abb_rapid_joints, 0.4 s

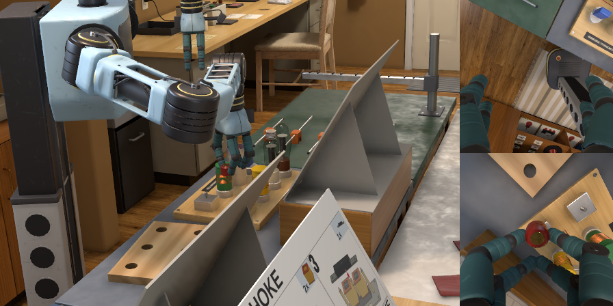R joints 74 47 -85 129 -104 92 145, 358 -135 150, 1 0 -100, -45 89 -1, 21, tips 18 -17 130, 19 19 131, -19 5 127, -19 -6 127. L joints 89 110 -70 145 -74 100 -53, 272 334 285, 0 0 -100, 0 -100 0, 112, tips 19 66 131, 19 -66 131, -19 -66 131, -19 66 131. Torso joints 759. Base. Camera 343 -1697 754, 0 94 -34, 100 -2 -5
T_ROB_R: MoveAbsJ [73.9,47.2,-85.5,129.2,-104.2,91.9,144.6], vmax, fine, tool0;
T_ROB_R: g_MoveTo 20.7;
T_ROB_R: Set_thumb [18.2,-17.5,130.3];
T_ROB_R: Set_index [18.6,19.4,131.2];
T_ROB_R: Set_middle [-18.6,5.5,126.8];
T_ROB_R: Set_ring [-18.6,-5.8,126.9];
T_ROB_L: MoveAbsJ [88.9,110.4,-69.9,145.4,-74.0,99.6,-53.4], vmax, fine, tool0;
T_ROB_L: g_MoveTo 111.7;
T_ROB_L: Set_thumb [18.6,66.1,131.0];
T_ROB_L: Set_index [18.6,-66.1,131.0];
T_ROB_L: Set_middle [-18.6,-66.1,131.0];
T_ROB_L: Set_ring [-18.6,66.1,131.0];
Set_torso [759.0];
Set_base [0.0,0.0,0.0];

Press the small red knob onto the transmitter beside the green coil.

T_ROB_R: MoveAbsJ [68.1,31.5,-93.8,126.8,-114.8,89.9,142.8], vmax, fine, tool0;
T_ROB_R: g_MoveTo 5.7;
T_ROB_R: Set_thumb [18.3,-2.0,124.2];
T_ROB_R: Set_index [18.6,-6.6,119.7];
T_ROB_R: Set_middle [-18.6,-5.2,121.4];
T_ROB_R: Set_ring [-18.6,4.9,121.5];
T_ROB_L: MoveAbsJ [88.9,110.4,-69.9,145.5,-73.9,99.5,-53.4], vmax, fine, tool0;
